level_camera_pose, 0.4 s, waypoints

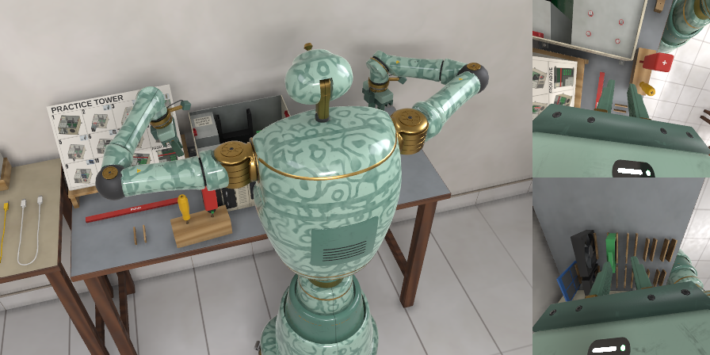R 310 1241 1531, 1 100 0, 47 0 -88, 34. L -341 1158 1305, 24 97 5, 22 0 -97, 24. Base. Camera 2238, -4 70 71, 100 6 0
R577810633501600500547500412034 L415789576524597505522500403024 B500500500

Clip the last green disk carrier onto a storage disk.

R568826637474596494521500402034
